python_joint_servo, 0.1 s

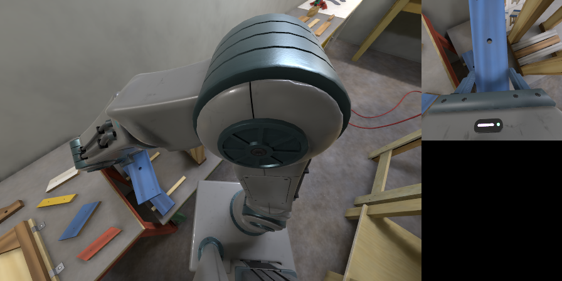R joints -74 13 8 116 -41 44 -101, 223 454 352, 46 18 -87, 50 -86 8, 76. Torso joints 482. Base. Camera -8 154 819, 53 3 -85, 5 -100 0
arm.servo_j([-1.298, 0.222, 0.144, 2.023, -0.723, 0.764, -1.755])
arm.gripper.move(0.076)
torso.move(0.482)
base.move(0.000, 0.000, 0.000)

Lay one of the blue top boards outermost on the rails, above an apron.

arm.servo_j([-1.273, 0.151, 0.126, 1.982, -0.687, 0.906, -1.741])
arm.gripper.move(0.066)
